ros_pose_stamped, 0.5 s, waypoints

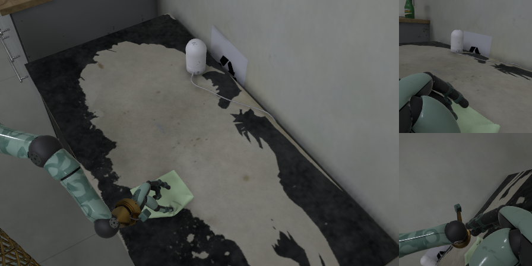R 358 -83 163, -24 96 15, 97 25 -6, 81, tips 13 -10 103, 18 89 104, 3 90 105. L 544 215 63, 70 35 -62, 37 -92 -10, 33, tips 13 -8 105, 13 -71 105, 5 -37 62. Camera 754 -357 1051, -14 63 -77, 97 23 1
right_pose: {position: {x: 0.3578, y: -0.0832, z: 0.1634}, orientation: {x: -0.418, y: -0.502, z: -0.447, w: 0.611}}
right_gripper: {position: 0.0806}
right_thumb: {thumb_x: 0.0126, thumb_y: -0.0103, thumb_z: 0.1033}
right_index: {index_x: 0.0178, index_y: 0.0890, index_z: 0.1043}
right_middle: {middle_x: 0.0034, middle_y: 0.0896, middle_z: 0.1053}
left_pose: {position: {x: 0.5443, y: 0.2154, z: 0.0632}, orientation: {x: -0.887, y: -0.150, z: -0.419, w: 0.127}}
left_gripper: {position: 0.0327}
left_thumb: {thumb_x: 0.0126, thumb_y: -0.0084, thumb_z: 0.1046}
left_index: {index_x: 0.0130, index_y: -0.0706, index_z: 0.1054}
left_middle: {middle_x: 0.0054, middle_y: -0.0366, middle_z: 0.0620}

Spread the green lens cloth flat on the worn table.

right_pose: {position: {x: 0.3584, y: -0.0836, z: 0.1632}, orientation: {x: -0.418, y: -0.503, z: -0.447, w: 0.610}}
left_pose: {position: {x: 0.5354, y: 0.2190, z: 0.0613}, orientation: {x: -0.888, y: -0.140, z: -0.419, w: 0.125}}
left_gripper: {position: 0.0328}
left_thumb: {thumb_x: 0.0127, thumb_y: -0.0078, thumb_z: 0.1045}
left_index: {index_x: 0.0131, index_y: -0.0710, index_z: 0.1054}
left_middle: {middle_x: 0.0054, middle_y: -0.0368, middle_z: 0.0616}
